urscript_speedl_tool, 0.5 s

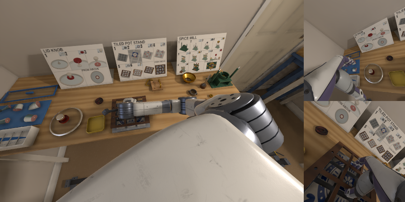R -150 602 319, -1 100 2, -16 -2 99, 73, tips 15 2 124, 24 90 125, 6 90 125, -10 42 56, -22 42 51. L -496 212 159, 0 100 0, 57 0 -82, 96, tips 15 12 123, 21 -106 124, 4 -106 125, -13 -107 122, -28 -104 102. Base. Head -35 57. Camera 661, 0 84 54, 100 0 0

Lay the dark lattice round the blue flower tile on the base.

speedl(in_tool([0.000, -0.026, 0.008, 0.00, 0.00, 0.00]), a=5) # right
rq_move(101) # right
set_thumb([0.000, 0.000, 0.000]) # right
set_index([0.000, 0.000, 0.000]) # right
set_middle([0.000, 0.000, 0.000]) # right
set_ring([0.000, 0.000, 0.000]) # right
set_little([0.000, 0.000, 0.000]) # right
speedl(in_tool([0.000, 0.000, 0.000, 0.00, 0.00, 0.00]), a=5) # left
rq_move(0) # left
set_thumb([0.000, 0.000, 0.000]) # left
set_index([0.000, 0.000, 0.000]) # left
set_middle([0.000, 0.000, 0.000]) # left
set_ring([0.000, 0.000, 0.000]) # left
set_little([0.000, 0.000, 0.000]) # left
set_base([0.000, 0.000, 0.000])
set_head([0.00, 0.00])
